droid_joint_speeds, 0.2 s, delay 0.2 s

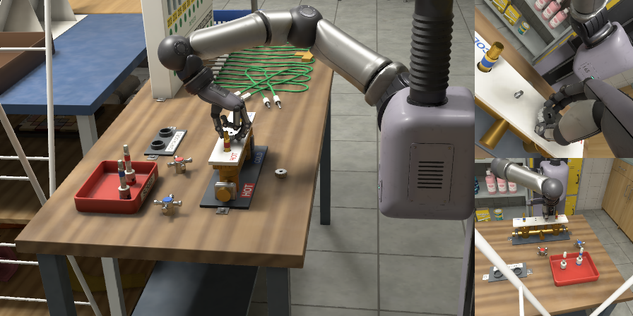R joints 122 33 64 81 -35 -113 -128, 425 -123 912, -1 0 -100, -100 9 1, 22, tips 12 22 105, 20 57 105, 5 57 105, -8 34 55. Torso joints 595. Base. Camera 168 1147 1495, 17 -88 -44, -99 -16 -6

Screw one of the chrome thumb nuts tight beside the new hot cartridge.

[0.06, 0.15, -0.05, 0.07, 0.15, 0.23, 0.39, 0.94, 0.000, 0.013, -0.003, 0.000, 0.000, 0.000, 0.000, -0.005, -0.002, 0.000, -0.001, -0.008, 0.000, 0.000, 0.000, 0.00]
